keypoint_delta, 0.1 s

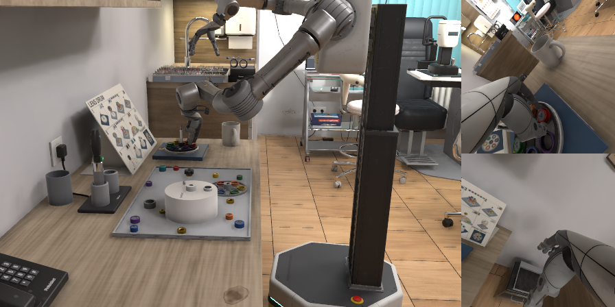R -118 195 2150, 0 100 0, -96 0 27, 104, tips 9 -10 133, 25 112 135, 7 113 135, -11 113 131. L -152 520 1828, -17 99 0, -24 -4 -97, 18, tips 15 -26 134, 16 -75 135, 7 -46 79, -11 -44 71. Base. Camera 574, 0 30 95, 100 -1 0

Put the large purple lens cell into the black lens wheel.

R500500500500500500500500500 L500494499499500496501500504t500500500i500500500m500500501r500500499
